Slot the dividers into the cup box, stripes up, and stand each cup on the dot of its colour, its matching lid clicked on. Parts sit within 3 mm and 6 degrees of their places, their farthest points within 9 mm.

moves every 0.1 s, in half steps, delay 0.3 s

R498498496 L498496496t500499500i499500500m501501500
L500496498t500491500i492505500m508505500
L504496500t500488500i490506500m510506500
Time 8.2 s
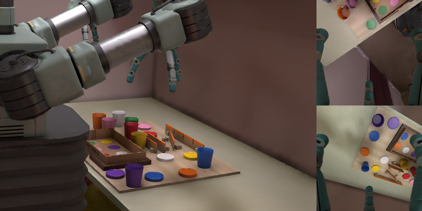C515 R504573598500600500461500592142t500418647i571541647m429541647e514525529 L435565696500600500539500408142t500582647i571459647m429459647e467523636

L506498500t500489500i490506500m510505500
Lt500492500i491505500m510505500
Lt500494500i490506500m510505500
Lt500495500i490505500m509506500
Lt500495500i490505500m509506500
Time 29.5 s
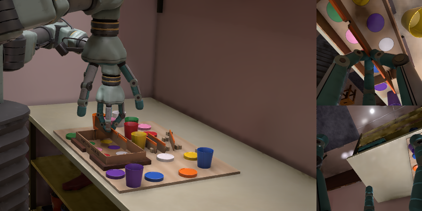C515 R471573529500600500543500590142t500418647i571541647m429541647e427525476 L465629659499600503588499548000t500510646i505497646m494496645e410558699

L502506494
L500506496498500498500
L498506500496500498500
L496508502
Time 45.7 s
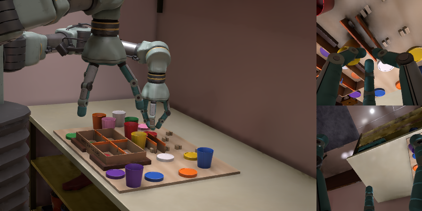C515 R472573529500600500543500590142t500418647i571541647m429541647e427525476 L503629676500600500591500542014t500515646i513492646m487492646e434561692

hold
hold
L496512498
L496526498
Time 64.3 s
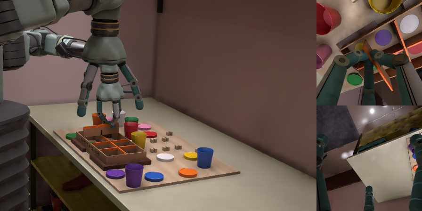C515 R471573529500600500543500590142t500418647i571541647m429541647e427525476 L466630678507600506547501412000t500509646i506496646m495496645e396566700

L500512502
L500512500
L500508500
hold
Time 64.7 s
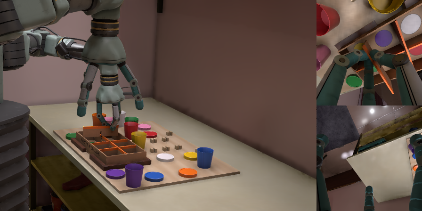C515 R471573529500600500543500590142t500418647i571541647m429541647e427525476 L466632678507600505547501412000t500509646i506496646m495496645e396567700

hold
hold
L500492500504500494500
L500486502506498492500
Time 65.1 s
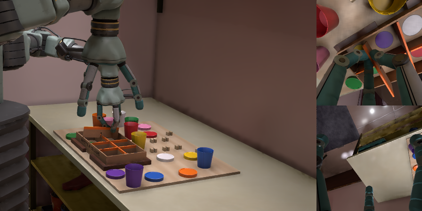C515 R471573529500600500543500590142t500418647i571541647m429541647e427525476 L466633678507600505547501412000t500509646i506496646m495496645e396567700

L500484502506498490500
hold
hold
hold
hold
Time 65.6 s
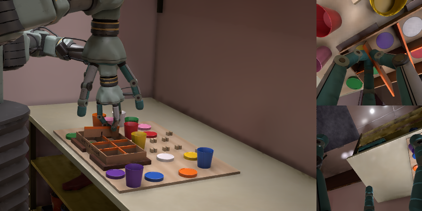C515 R471573529500600500543500590142t500418647i571541647m429541647e427525476 L467632679511599508548502412000t500509646i506496646m495496645e395567700

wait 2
L498492498502500496500e496508500
L496486498504500492500
L496486498
L496488500504500494500
L498494500
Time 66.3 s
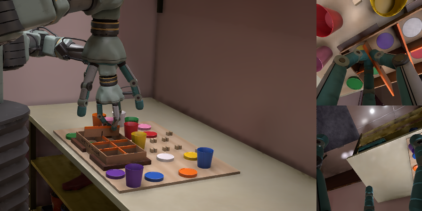C515 R471573529500600500543500590142t500418647i571541647m429541647e427525476 L467631679512599508548501412000t500509646i506496646m495496645e394568700

hold
hold
hold
hold
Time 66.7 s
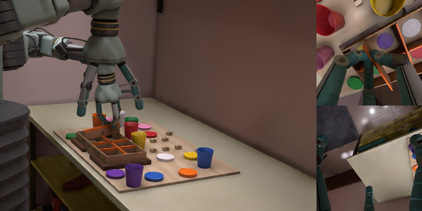C515 R471573529500600500543500590142t500418647i571541647m429541647e427525476 L467630679515598510548501412000t500509646i505496646m495496645e393568700

L498494498498502504500
L498492498496502508500
L498492498496502508500
hold
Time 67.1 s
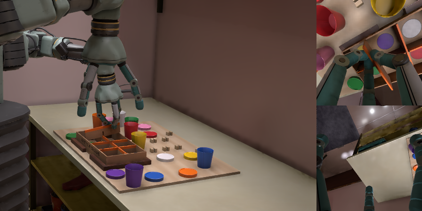C515 R471573529500600500543500590142t500418647i571541647m429541647e427525476 L467630679515598510548502412000t500509646i506496646m495496645e393568700

hold
hold
L496494500498500504500
L498492498496500508500
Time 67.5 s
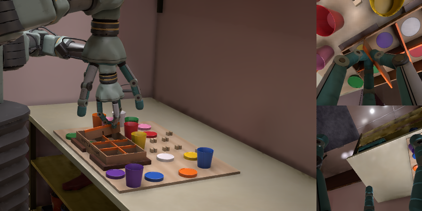C515 R472573529500600500543500590142t500418647i571541647m429541647e427525476 L467630679511599508547502412000t500509646i505496646m495496645e394567700

L498492498
L498494498496500504500
hold
L496496500
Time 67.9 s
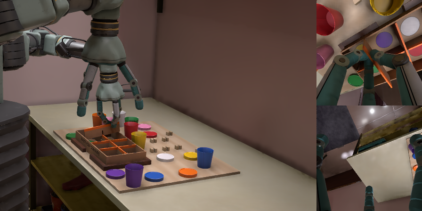C515 R471573529500600500543500590142t500418647i571541647m429541647e427525476 L467629678508599507547502412000t500509646i505496646m495496645e396566700

hold
hold
hold
hold
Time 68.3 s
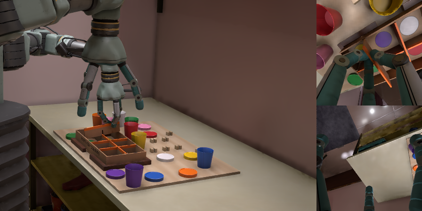C515 R471573529500600500543500590142t500418647i571541647m429541647e427525476 L466629678508600506547501412000t500509646i505496646m495496645e396566700

L498498500
hold
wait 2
L498494500498500504500
L498492500496500508500
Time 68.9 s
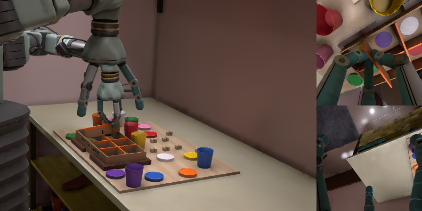C515 R471573529500600500543500590142t500418647i571541647m429541647e427525476 L466629679508600506547501412000t500509646i505496646m495496645e396566700

hold
L498494500
hold
hold
hold
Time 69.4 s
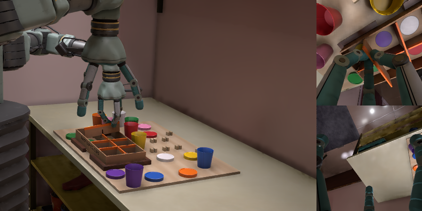C515 R471573529500600500543500590142t500418647i571541647m429541647e427525476 L466629679504600504547501412000t500509646i505496646m495496645e397565700

L492494496502500494500
L490492494506500488500
L488496494
L492502496
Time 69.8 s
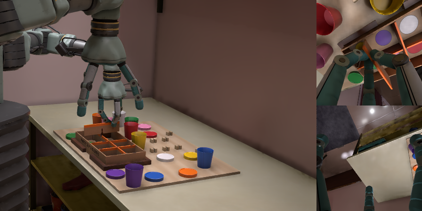C515 R471573529500600500543500590142t500418647i571541647m429541647e427525476 L466628679504600504547501412000t500509646i505496646m495496645e397565700

L494508498
L496510498
L496510498
L494510498e504512498
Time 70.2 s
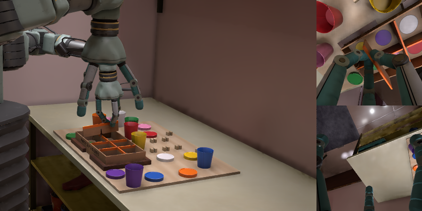C515 R471573529500600500543500590142t500418647i571541647m429541647e427525476 L465629678509599506548501412000t500509646i506496646m495496645e394566700

L494510498
L496512498
L496514498
L496514498
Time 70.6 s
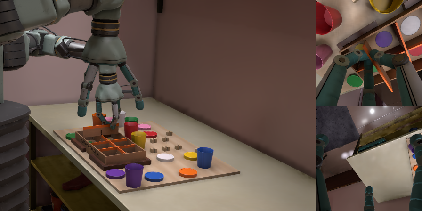C515 R472573529500600500543500590142t500418647i571541647m429541647e427525476 L466631678510599506548501412000t500509646i506496646m495496645e394567700

hold
L494506498
hold
hold
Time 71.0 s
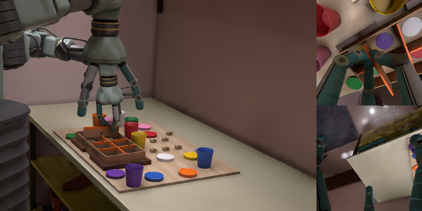C515 R472573529500600500543500590142t500418647i571541647m429541647e427525475 L466633679510599506548501412000t500509646i506496646m496496645e395568700

hold
L496498498498500504500
L498496500494500508500
L500496500492500512500
L500496500492500514500
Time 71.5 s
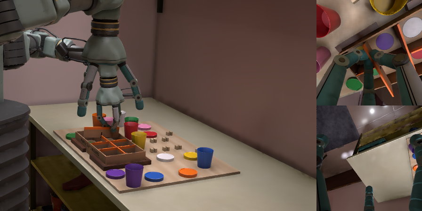C515 R471573529500600500543500590142t500418647i571541647m429541647e427525475 L466633679509599506548501412000t500509646i506496646m496496645e395568700

hold
hold
hold
hold
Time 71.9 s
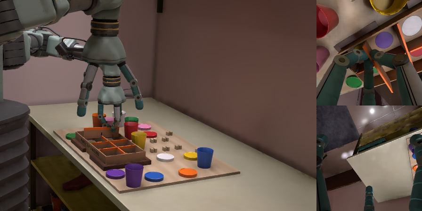C515 R471573529500600500543500590142t500418647i571541647m429541647e427525475 L466633679502600502548501412000t500509646i506496646m495496645e398566700

L496498500502498496500
L496498500502496494500
L496500500504496492500
L496500498504498490500
L496504498506500490500
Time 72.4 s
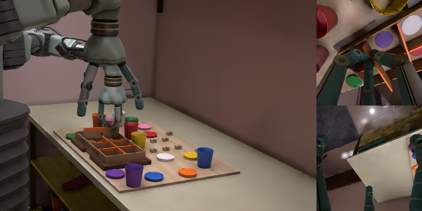C515 R471573529500600500543500590142t500418647i571541647m429541647e427525475 L466633679502600502548501412000t500509646i506496646m495496645e398566700

L496504496
L496504498
hold
L496500500500500498500
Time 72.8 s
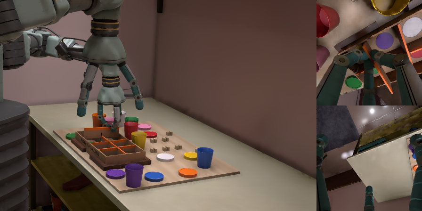C515 R471573529500600500543500590142t500418647i571541647m429541647e427525475 L466633679507600505549501413000t500509646i506496646m495496645e396567700

hold
hold
L498498498
Lt500490495i487508492m512507492
